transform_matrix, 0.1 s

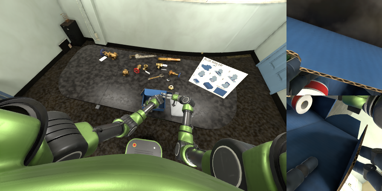R 574 -119 933, 33 91 -26, -59 41 69, 54, tips 0 -33 146, 12 43 147, -12 32 147. L 520 -2 771, 26 -1 -96, -21 97 -7, 33, tips 0 25 144, 12 -26 146, -12 -23 146. Base. Camera 96 8 1696, 50 6 -86, 13 -99 0
right matrix: -0.735 -0.592 0.330 0.574 0.074 0.414 0.907 -0.119 -0.674 0.691 -0.260 0.933; gripper: 0.054; thumb: 0.000 -0.033 0.146; index: 0.012 0.043 0.147; middle: -0.012 0.032 0.147
left matrix: -0.941 -0.213 0.264 0.520 -0.224 0.975 -0.011 -0.002 -0.255 -0.070 -0.964 0.771; gripper: 0.033; thumb: 0.000 0.025 0.144; index: 0.012 -0.026 0.146; middle: -0.012 -0.023 0.146
base: 0.000 0.000 0.000

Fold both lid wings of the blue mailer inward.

right matrix: -0.691 -0.642 0.331 0.576 0.043 0.421 0.906 -0.121 -0.722 0.640 -0.263 0.926; gripper: 0.039; thumb: 0.000 -0.025 0.144; index: 0.012 0.034 0.147; middle: -0.012 0.026 0.146
left matrix: -0.942 -0.211 0.260 0.518 -0.224 0.974 -0.022 -0.002 -0.248 -0.079 -0.965 0.760; gripper: 0.030; thumb: 0.000 0.023 0.145; index: 0.012 -0.023 0.146
